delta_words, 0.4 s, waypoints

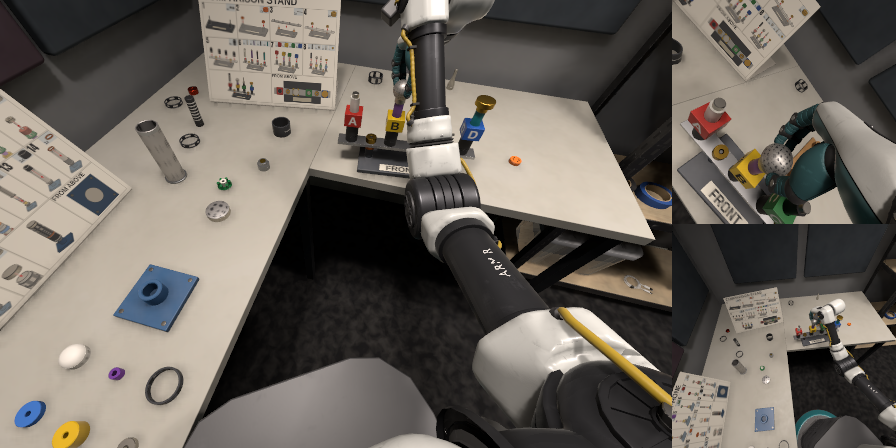R 160 320 610, 3 100 1, -19 -1 98, 32, tips 15 21 124, 24 69 125, 7 68 125, -10 43 56, -22 41 51. Base. Head -18 48. Camera 542, 3 81 58, 100 -3 0

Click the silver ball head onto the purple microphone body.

R down 1 open 4t500496500i500503500m500503500r500500500l501499500 B500500500
